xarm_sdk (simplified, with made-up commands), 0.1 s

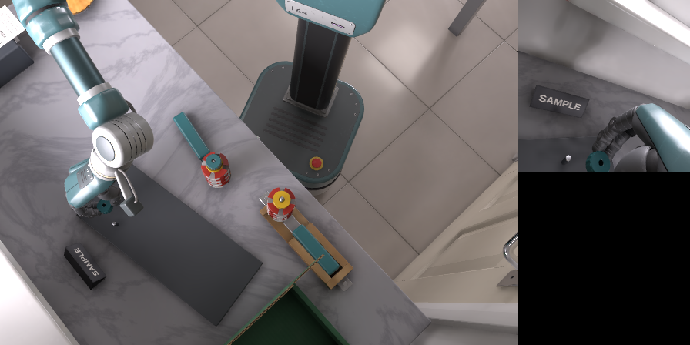R 567 -229 62, 7 7 -99, 68 -74 -1, 20, tips 15 29 124, 24 64 125, 6 64 125, -10 41 57, -21 41 52. Camera 609 119 981, -23 -11 -97, -40 92 -1
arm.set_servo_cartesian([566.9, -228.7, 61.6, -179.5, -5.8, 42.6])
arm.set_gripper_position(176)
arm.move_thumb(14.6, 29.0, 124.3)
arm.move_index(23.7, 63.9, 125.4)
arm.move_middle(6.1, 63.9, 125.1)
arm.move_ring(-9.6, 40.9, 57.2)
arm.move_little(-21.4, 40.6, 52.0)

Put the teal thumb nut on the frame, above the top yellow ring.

arm.set_servo_cartesian([552.8, -184.0, 82.5, -179.4, -14.8, 43.6])
arm.set_gripper_position(40)
arm.move_thumb(15.7, 36.1, 122.3)
arm.move_index(23.5, 59.5, 124.2)
arm.move_middle(6.0, 61.3, 123.9)
arm.move_ring(-10.6, 41.8, 56.4)
arm.move_little(-21.3, 41.6, 51.2)
